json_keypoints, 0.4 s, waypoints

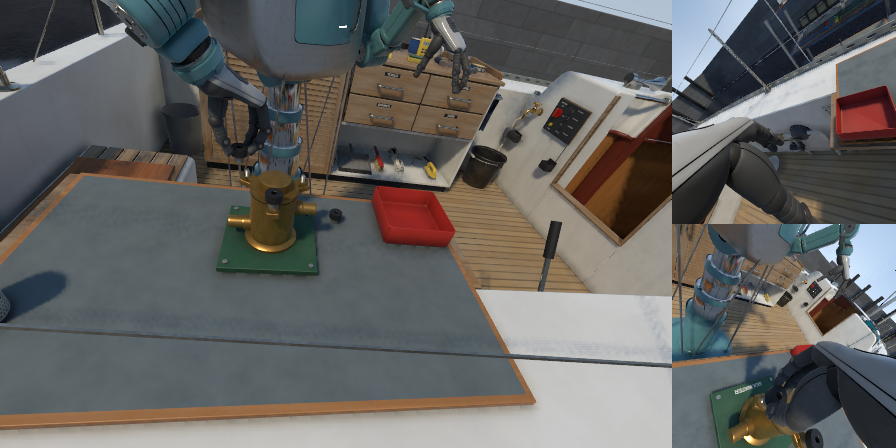R 311 -372 203, 0 0 -100, 15 99 0, 20, tips 15 30 124, 24 65 125, 7 64 125. L 369 179 285, 0 0 -100, -100 0 0, 96, tips 15 12 123, 21 -106 124, 4 -106 125. Base. Camera 721 -654 464, -43 65 -63, 73 66 19
{"right": {"points": [310.3, -371.6, 323.0, 307.6, -391.6, 203.0, 313.4, -352.3, 203.0], "thumb": [15.3, 29.6, 124.0], "index": [23.8, 64.7, 124.6], "middle": [6.6, 64.0, 125.4]}, "left": {"points": [368.6, 179.1, 404.9, 310.7, 179.0, 284.9, 426.7, 179.0, 285.0], "thumb": [15.1, 12.0, 123.1], "index": [21.2, -105.7, 124.2], "middle": [4.1, -106.2, 125.3]}, "base": [0.0, 0.0, 0.000]}

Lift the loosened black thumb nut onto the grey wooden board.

{"right": {"points": [302.4, -404.8, 307.2, 295.4, -414.9, 187.2, 309.8, -395.4, 187.2], "thumb": [17.3, 47.1, 119.0], "index": [22.7, 58.5, 122.7], "middle": [5.6, 54.5, 121.4]}, "left": {"points": [368.6, 179.0, 404.7, 310.6, 179.0, 284.7, 426.6, 179.0, 284.7]}}
